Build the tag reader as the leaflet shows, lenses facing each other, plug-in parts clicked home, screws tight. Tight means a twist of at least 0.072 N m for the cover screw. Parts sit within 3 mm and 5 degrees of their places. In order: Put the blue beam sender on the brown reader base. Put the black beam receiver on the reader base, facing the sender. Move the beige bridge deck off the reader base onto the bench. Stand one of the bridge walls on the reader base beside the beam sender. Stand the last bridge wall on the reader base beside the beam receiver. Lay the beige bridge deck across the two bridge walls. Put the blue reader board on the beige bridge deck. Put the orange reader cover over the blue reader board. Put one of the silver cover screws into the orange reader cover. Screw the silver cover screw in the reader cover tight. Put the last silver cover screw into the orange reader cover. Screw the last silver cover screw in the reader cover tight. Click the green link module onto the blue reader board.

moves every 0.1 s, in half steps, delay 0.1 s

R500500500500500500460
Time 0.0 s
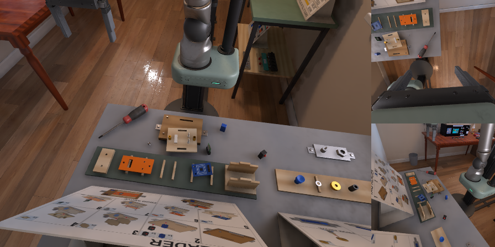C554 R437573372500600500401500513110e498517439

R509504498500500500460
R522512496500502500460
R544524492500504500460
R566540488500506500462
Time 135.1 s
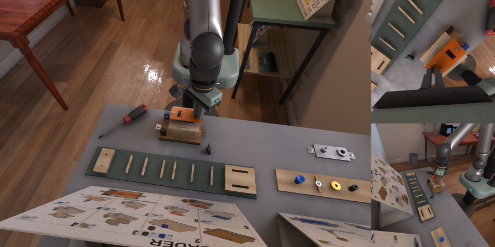C554 R511625352500600500443500582008e504519429

R500500500500616500500
R502500499500616500500
R502500499500616500500
R500500500498616501500
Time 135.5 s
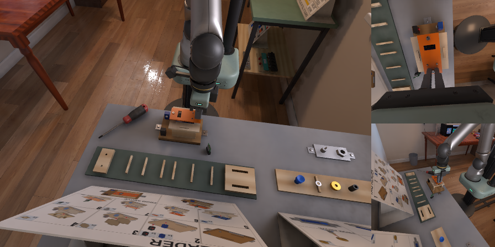C554 R511625352500600501528499596008e507519429

R500500500498616501500e504500502
R500500500500616500500
R500500500500610500500
R500500500500568500500
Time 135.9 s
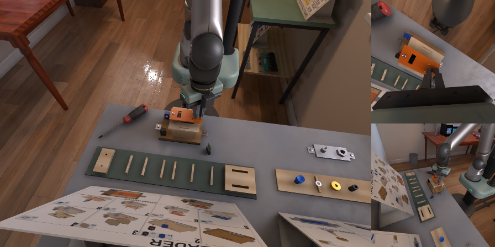C554 R511625352500600500592500539008e508519429

hold
hold
hold
R500500500500450500510
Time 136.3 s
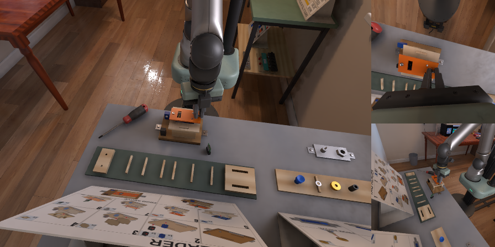C554 R511625352500600500598500520008e509519429

R500500500500400500506
R500500500500386500500
R500500500500384500500
R500500500500382500500
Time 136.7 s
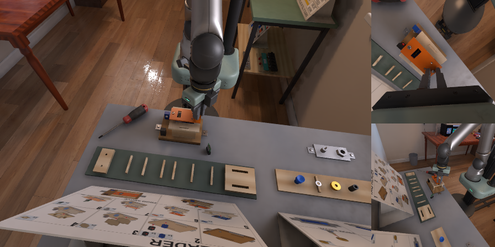C554 R511625352500600500561500579014e508519429

R500500500500384500500
R500500500500384500500
R498500501500384500500
R498500501500384500500
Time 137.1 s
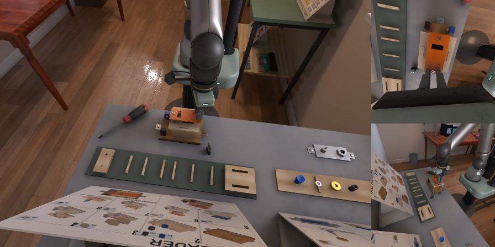C554 R511625352500600500476500597014e506519429

R500500500500384500500e482502499
R502500499500384500500
R500500500500384500500
R501500502500384500500
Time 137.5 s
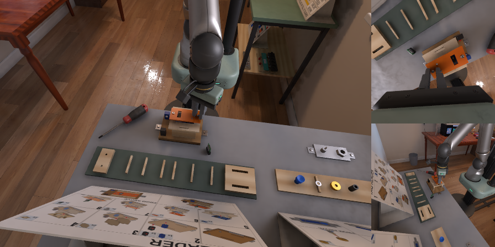C554 R511625352500600500409500542014e503520429

R498500501500384500500
R500500500500384500500
R500500500501384502500
R499500498501384502500
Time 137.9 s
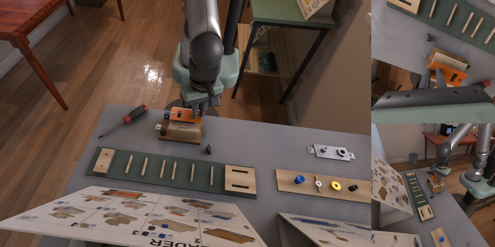C554 R511625352500600500416500445014e499520429

R500500500500384500500e475504496
R500500500500384500500
R500500500500384500500
R500500500500384500500
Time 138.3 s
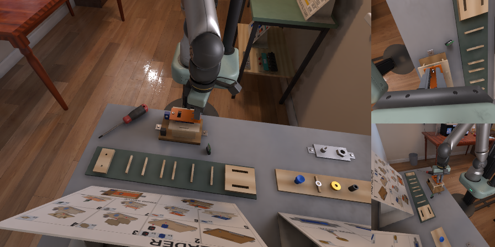C554 R511625352500600500479500402014e495521429

R498500501500384500500
R500502500500386500500
R500504500500386500500e461514494
R500504500500384500500
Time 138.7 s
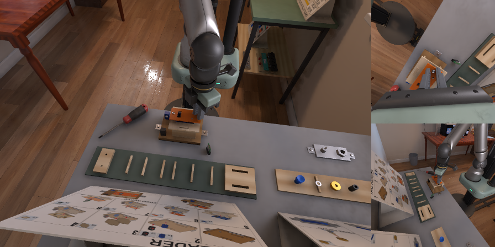C554 R511626352500600500563500423014e490522428

R500502500500392500500
R502500499500434500500
R500500500500486500487
R500500500500546500500
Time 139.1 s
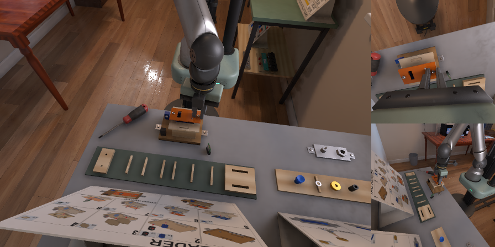C554 R511626352500600500597500474010e482525427

R500500500500594500500
R500500500500614500500
R500500500500616500500
R500500500500616500500
